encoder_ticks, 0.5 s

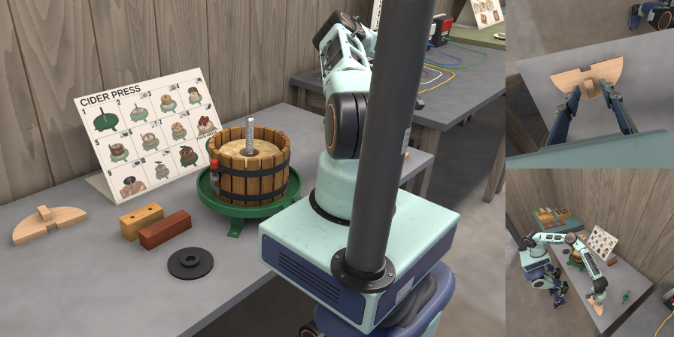R joints 42 78 -58 61 62 70 81, 278 -594 60, 0 1 -100, -8 100 1, 46. Torso joints 355. Base. Camera -304 575 671, 62 -61 -49, -70 -71 1
2531,2933,1393,2738,2752,2841,2970,46,355,0,0,2048

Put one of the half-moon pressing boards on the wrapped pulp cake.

2530,2955,1389,2735,2772,2830,2965,46,355,0,0,2048
